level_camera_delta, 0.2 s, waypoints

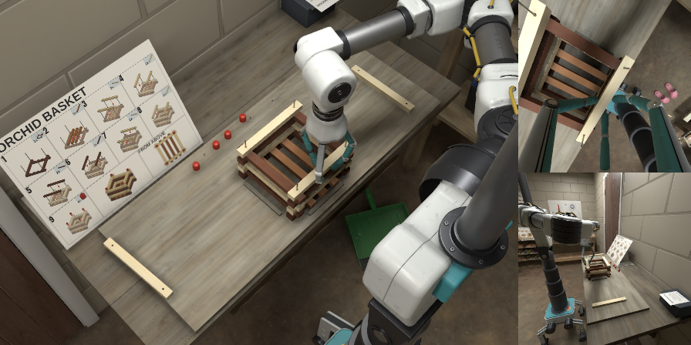R 129 1133 705, 4 100 -3, 70 -5 -72, 32, tips 0 -21 199, 20 12 200, -20 12 200. Base. Camera 1264, -1 85 52, 100 1 0

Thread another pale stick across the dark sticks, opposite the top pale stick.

R501485500500500501510t500494500i504502500m496502500 B500501500
